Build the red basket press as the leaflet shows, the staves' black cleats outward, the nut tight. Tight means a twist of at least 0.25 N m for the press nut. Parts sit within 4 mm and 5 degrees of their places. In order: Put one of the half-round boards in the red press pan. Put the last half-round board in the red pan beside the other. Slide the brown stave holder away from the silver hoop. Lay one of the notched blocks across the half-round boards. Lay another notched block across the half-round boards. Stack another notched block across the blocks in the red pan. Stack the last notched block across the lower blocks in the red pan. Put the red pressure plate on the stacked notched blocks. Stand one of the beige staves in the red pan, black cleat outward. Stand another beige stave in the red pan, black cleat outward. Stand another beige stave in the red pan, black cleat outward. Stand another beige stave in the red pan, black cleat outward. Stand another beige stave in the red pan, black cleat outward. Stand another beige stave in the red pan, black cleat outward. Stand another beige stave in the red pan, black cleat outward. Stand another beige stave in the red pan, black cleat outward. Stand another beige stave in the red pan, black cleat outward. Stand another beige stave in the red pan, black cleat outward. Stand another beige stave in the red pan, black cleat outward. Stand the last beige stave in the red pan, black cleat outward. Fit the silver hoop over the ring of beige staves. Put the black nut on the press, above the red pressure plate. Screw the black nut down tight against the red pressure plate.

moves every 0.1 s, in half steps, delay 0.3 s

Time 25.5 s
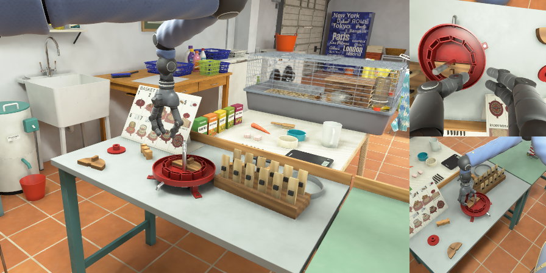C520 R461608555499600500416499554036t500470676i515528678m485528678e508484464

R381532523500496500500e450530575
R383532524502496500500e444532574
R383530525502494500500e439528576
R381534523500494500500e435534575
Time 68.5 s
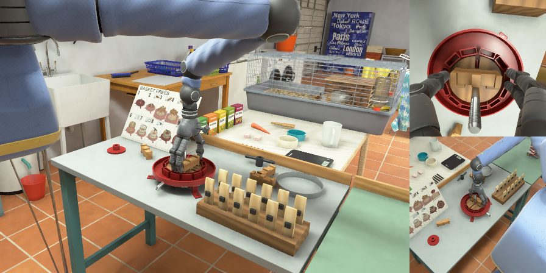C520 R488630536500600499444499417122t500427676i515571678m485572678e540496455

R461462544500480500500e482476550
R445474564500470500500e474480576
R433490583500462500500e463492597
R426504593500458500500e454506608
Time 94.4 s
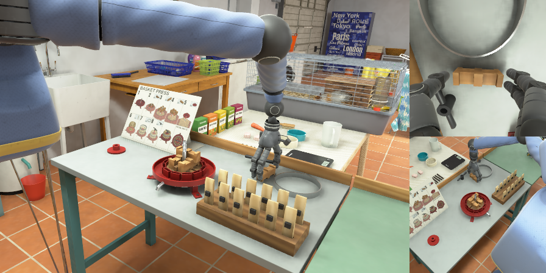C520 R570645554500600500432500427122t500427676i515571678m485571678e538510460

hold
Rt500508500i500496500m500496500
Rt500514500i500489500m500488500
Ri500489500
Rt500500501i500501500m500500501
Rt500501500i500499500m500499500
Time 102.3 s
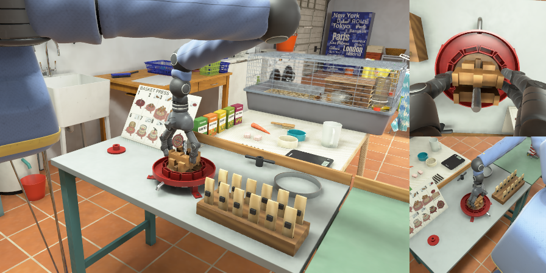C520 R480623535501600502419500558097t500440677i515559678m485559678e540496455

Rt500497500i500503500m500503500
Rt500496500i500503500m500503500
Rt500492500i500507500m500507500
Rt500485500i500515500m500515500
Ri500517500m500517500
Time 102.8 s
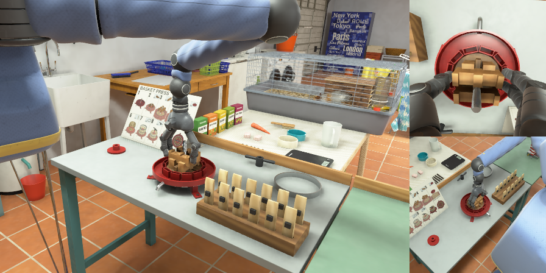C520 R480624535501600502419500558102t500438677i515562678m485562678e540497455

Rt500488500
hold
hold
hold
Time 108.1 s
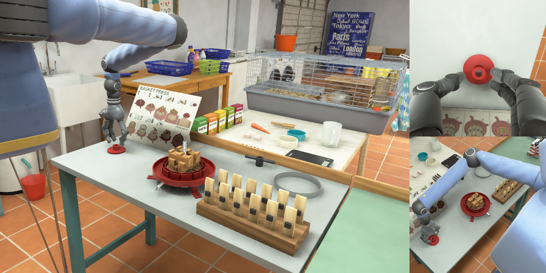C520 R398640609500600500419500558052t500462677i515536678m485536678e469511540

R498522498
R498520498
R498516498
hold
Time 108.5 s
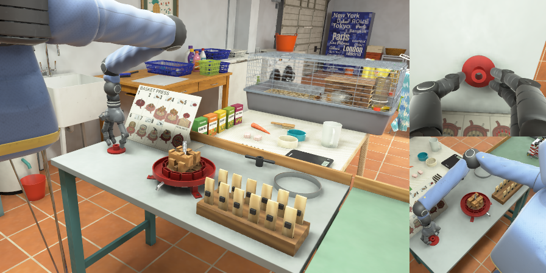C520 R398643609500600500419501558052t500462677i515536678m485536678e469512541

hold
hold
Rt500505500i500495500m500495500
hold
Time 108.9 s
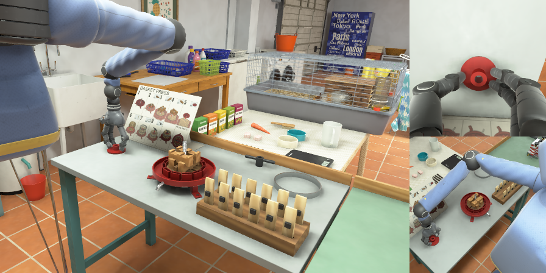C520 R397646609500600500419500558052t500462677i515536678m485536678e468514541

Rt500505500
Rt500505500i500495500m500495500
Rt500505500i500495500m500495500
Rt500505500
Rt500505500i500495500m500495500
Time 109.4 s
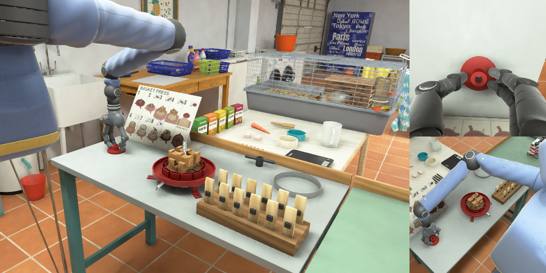C520 R397646609500600500419500558043t500467677i515532678m485532678e468514541

Rt500505500i500495500m500495500
Rt500505500
Rt500505500i500495500m500495500
Rt500501500i500501500m500495500
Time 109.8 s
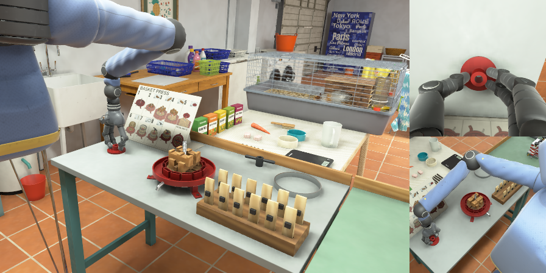C520 R397646609500600500419500558033t500472677i515527678m485527678e468514541

Ri500501500
Rt500504498i500497499m500498499
Rt500512496i500491498m500494498
Rt500513496i500490497m500493497
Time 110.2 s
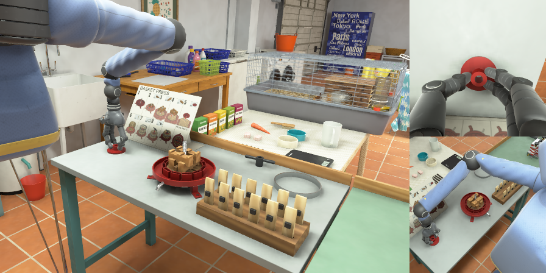C520 R397646609500600500419500558025t500476677i515524678m485522678e468514541

Rt500511497i500492498
Rt500512496i500491497m500492497
R500494498t500513495i500490497m500490497
R507484493i500489497
R520468482t500514494m500489496
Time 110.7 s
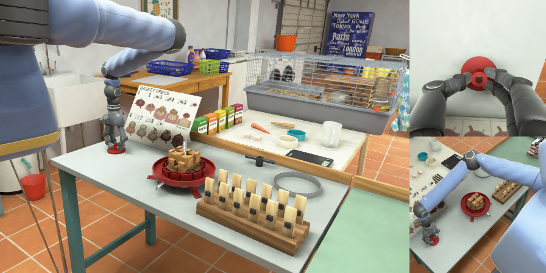C520 R397646609500600500419500558022t500478676i515523678m485522678e468514541

R540452464t500516494i500487496m500487496
R564442447t500518493i500486495m500486495e577456458
R580440434i500485495m500485495e590450445
R588440427e595452436
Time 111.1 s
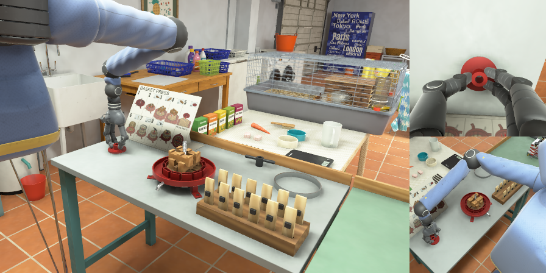C520 R399644607501600500419501558021t500478676i515523678m485522678e471513540

R593444424e596456430
R591444425
R591444423
R593442424e580456416
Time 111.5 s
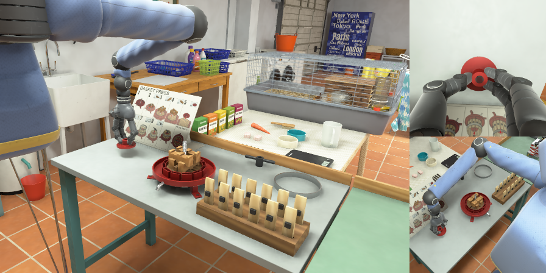C520 R415633594501600501419500558021t500479676i515522678m485522678e489503529

R591444423e578452410
R591442425e572452407
R591440425e567454405
R589444425e561458402
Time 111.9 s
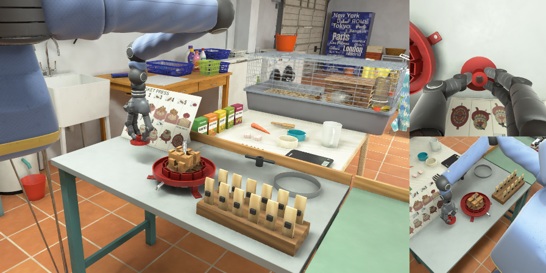C520 R435622579501600501419500558021t500479676i515522678m485522678e508493511

R591446425e558460396
R591444425e554460389
R591446425e551466385
R586454427498498500500e542472390
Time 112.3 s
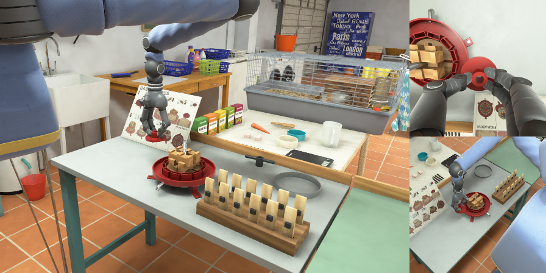C520 R455611563501600501419500558021t500479676i515522678m485521678e523483491

R577468436e533478403
R558484450e524490424
R538496468e515500451
R518502486
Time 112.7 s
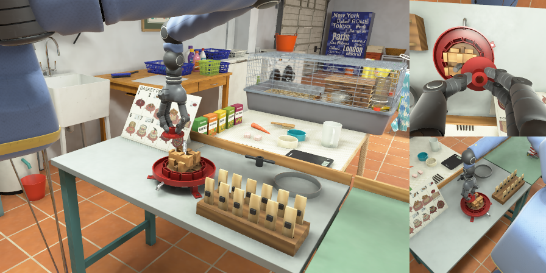C520 R475600547500600501418500558021t500479676i515522678m485521678e534476466

R502500496
hold
hold
hold
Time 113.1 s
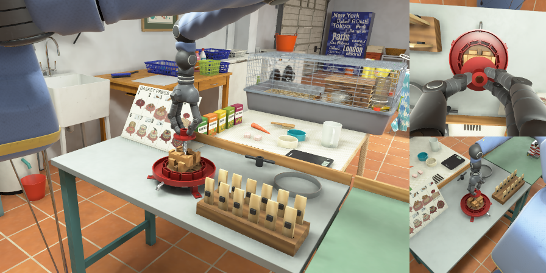C520 R484600539500600500418500557021t500479676i515522678m485521678e538474455

R498496500
R498496500
hold
hold
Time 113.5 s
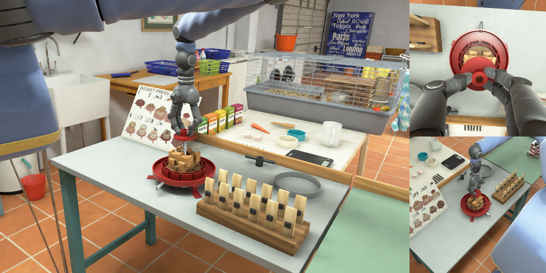C520 R484600539501600500418501557021t500479676i515522678m485521678e538474455

hold
hold
R494494501
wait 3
R496500500
R498506500502500502500
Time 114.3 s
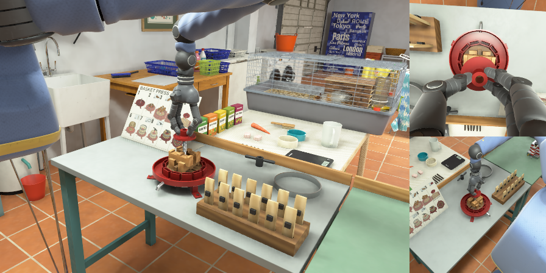C520 R484600539501600500418501557021t500479676i515522678m485521678e538474456

R498510500
R498510500t500516494m500484494
R496512500
R496514500
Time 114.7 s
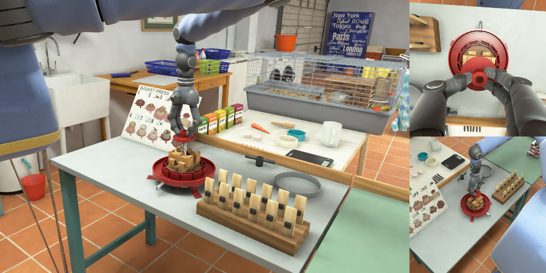C520 R484601539500600500418500557021t500479676i515522678m485521678e538476455

R496508500
R496500500
hold
hold
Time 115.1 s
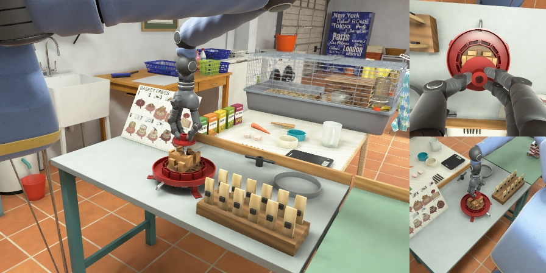C520 R484605539500600500418499557021t500479676i515522678m485521678e539478455

R496508500
R498522502
R498532500e502524504
R498534500e502524504
R496526500e502522500
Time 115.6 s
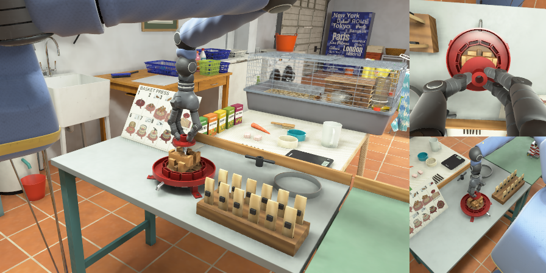C520 R484606539500600501418499557021t500479676i515522678m485521678e539479455

R496514500e502516496
R498502500e503506494
Re503502494
hold
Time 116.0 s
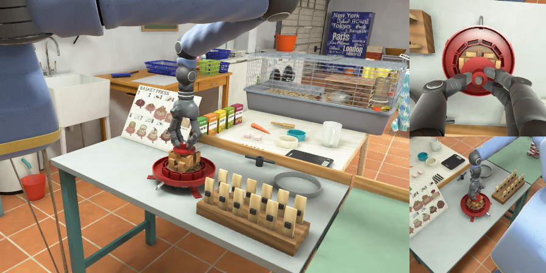C520 R484614539500600500418499557021t500478676i515522678m485521678e539484457

hold
R496500500t500509497i500493497m500492497
Rt500499500i500499500m500499500
Rt500498500i500502500m500502500
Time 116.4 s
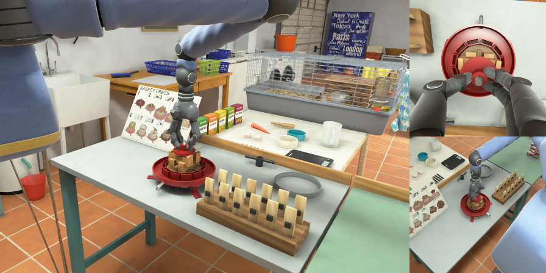C520 R484615539500600501418499557021t500478676i515522678m485521678e539485457

Rt500497500i500503500m500503500
Rt500497500i500504500m500504500
Rt500492500i500508500m500508500
Rt500484500i500514500m500515500
Rt500483500i500511500m500516500
Rt500486499i500508500m500514499
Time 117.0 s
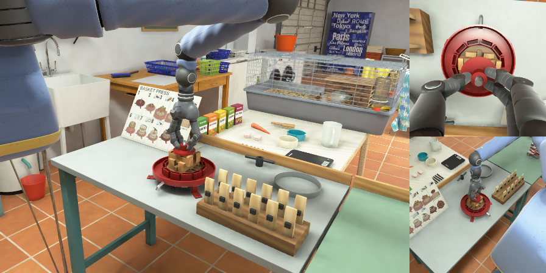C520 R484615539500600501418499557027t500475676i515525678m485524678e539485457

Rt500496500i500504500m500510500
Rt500503500m500504500
Rm500497501
Rm500494500
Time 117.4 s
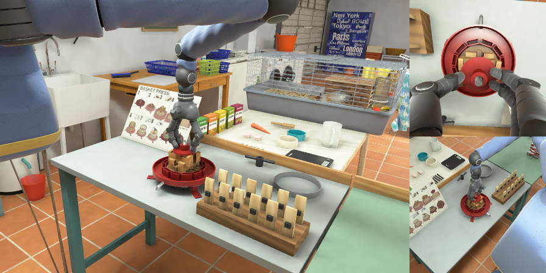C520 R484615539500600501418499557056t500459676i515536678m485539678e539485457

R498498502500500500500m500493500
Ri500499500m500494500
R498478500m500495500
R498440500
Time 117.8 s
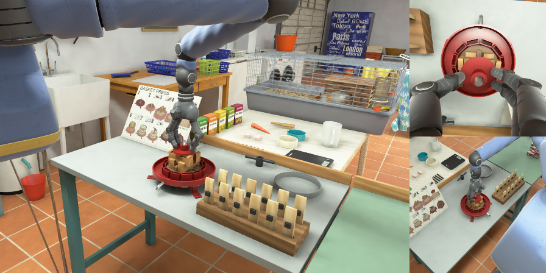C520 R484615539499600501418499557056t500461676i515538678m485541678e539485457

R496422500m500500501e500450482
R494432499m500502500
R496458500
R498480502
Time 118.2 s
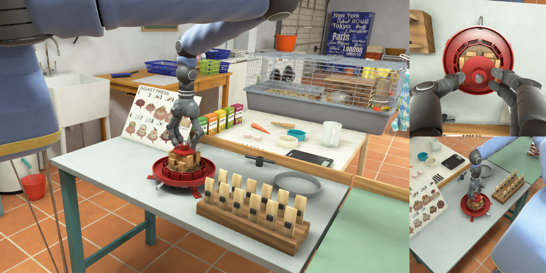C520 R484610540499600501418499557052t500461676i515537678m485535678e539482456

hold
hold
hold
B501497497
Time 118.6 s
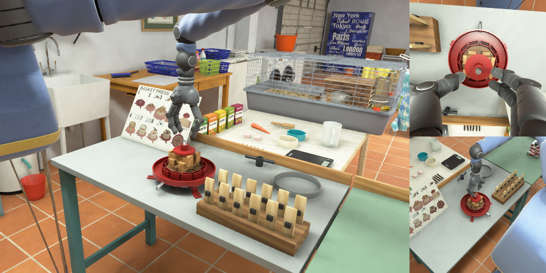C520 R484600539500600501418499557053t500461676i515537678m485536678e538475454

B503488487
B506476475
B507466466
B508463463
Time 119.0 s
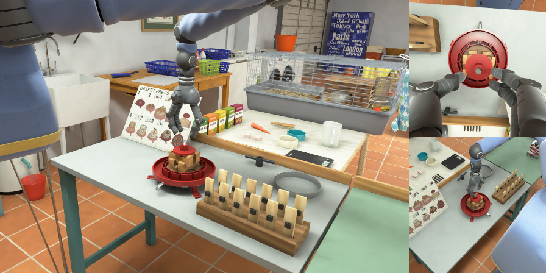C520 R484600539500600501418499558053t500461676i515537678m485536678e539475453

B508466466
B506474474
B503487486
hold
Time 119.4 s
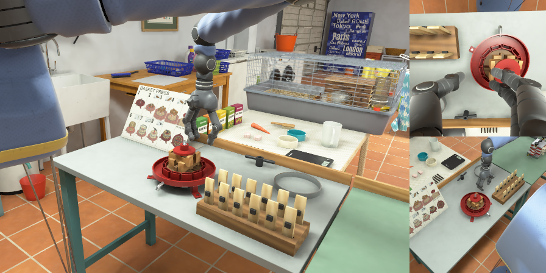C520 R503600519499600501424499565053t500461676i515537678m485537678e549475429

hold
hold
hold
hold
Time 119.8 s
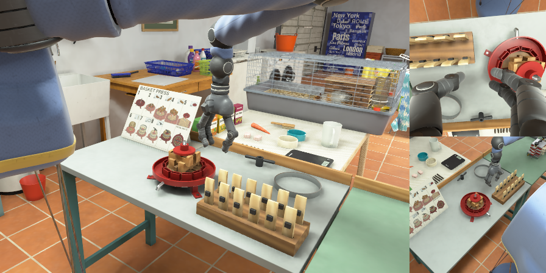C520 R512600508499600501427499568053t500461676i515537678m485537678e554475418

hold
hold
hold
R496498502500496500500t500506500i500494500m500494500
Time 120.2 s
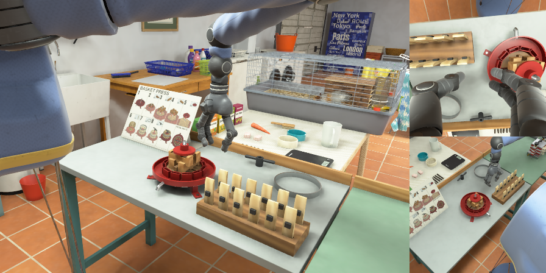C520 R513600508499600501427499568053t500461676i515537678m485537678e554475416

R500500496500488500500t500511500i500489500m500488500
R505504492500470500500t500512500i500488500
R507508491502450502500t500511500i500489500m500489500
R507512487502432502500t500504499i500497499m500497499e502498480
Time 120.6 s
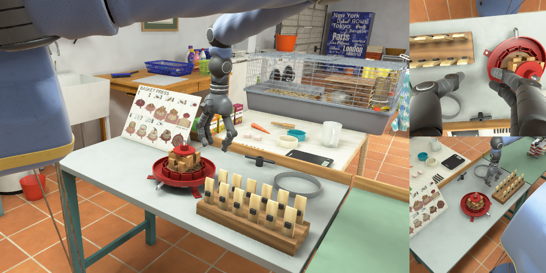C520 R512600509499600501426499567052t500462676i515536678m485536678e554475416

R510516485500420502500t500502500i500498500m500498500
R512516485500412502500t500503499i500497499m500497499
R512516485500412502500t500511497i500492498m500492498e501498488
R512516483500410502500t500500501i500500501m500500501e501494490
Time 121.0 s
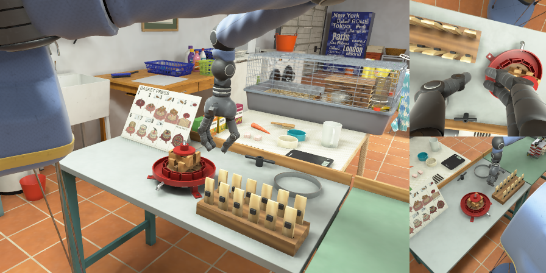C520 R514602506498600501408498539026t500475676i515524678m485523678e555475414

R512516483500410502500t500506498i500496499m500496499e498490498
R512518485500412502500t500495502i500502501m500503501
R512518485498418502500i500501501
R507522489498432502500t500496502m500502501
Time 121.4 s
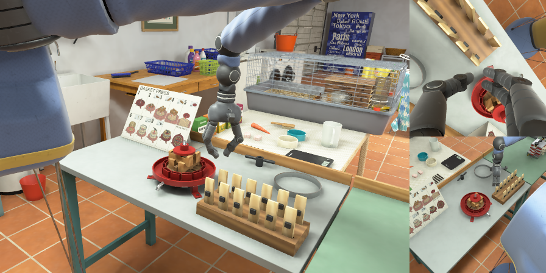C520 R517606503497600499403496476015t500482674i515520676m485519677e555474412

R505524492500452500500
R500518496500474500500
R498510498500490500500
hold
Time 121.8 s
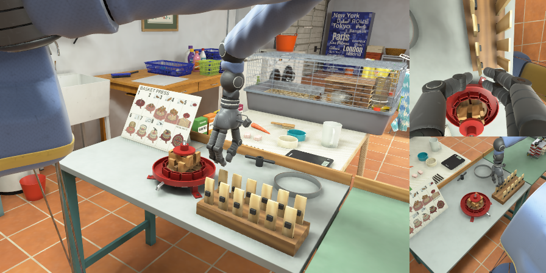C520 R520611500496600496433495426022t500477676i515522678m485521677e554473414

hold
hold
hold
R498498500
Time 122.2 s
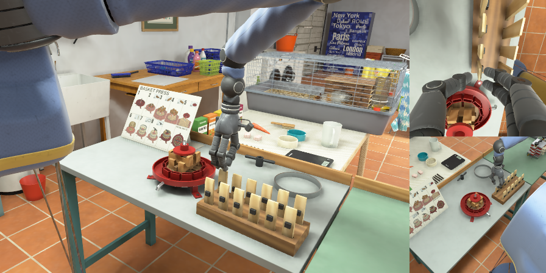C520 R521614499496600496442495419023t500477677i515522678m485522678e554475414

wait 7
R494504495
R493512493e500506502
R491516493e502510500
R490514495
R492514497
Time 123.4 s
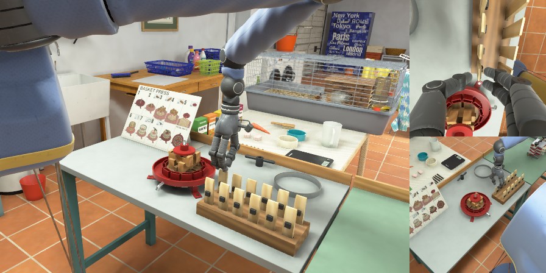C520 R520615499497600496442495419023t500477677i515522678m485522678e555475414

R496516498
R498520500
R498524500
R496524500
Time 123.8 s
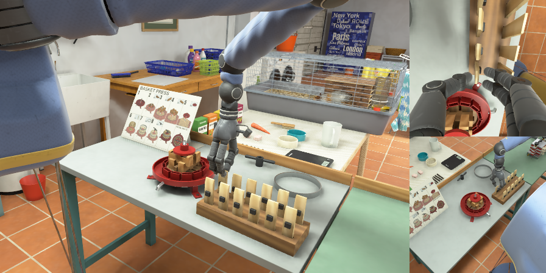C520 R519619498496600496442495419023t500477677i515522678m485522678e555477414

R496518500
R498510500
hold
hold
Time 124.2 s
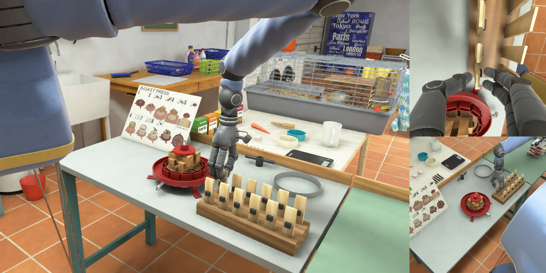C520 R519624498496600496442494419023t500477677i515522678m485522678e555480415

R496496502
hold
hold
Rt500505500i500495500m500495500
hold
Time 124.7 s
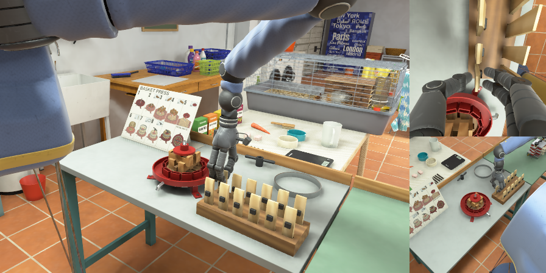C520 R519625498496600496442495419023t500477677i515522678m485522678e555482416

Rt500505500i500495500
Rt500505500i500494500m500495500
Rt500505500i500495500m500495500
Rt500505500i500494500
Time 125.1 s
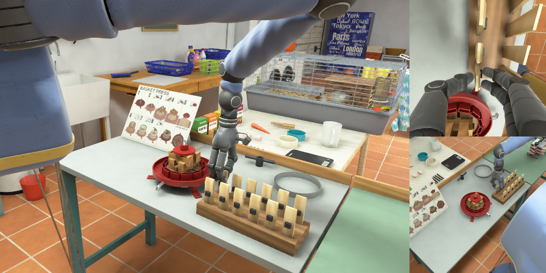C520 R519625498497600496442495419015t500481677i515518678m485518678e555482416

Rt500501500i500498500m500499500
Rt500510495i500492496m500493497
Rt500521489i500484492m500485493
Rt500528484i500478489m500478489
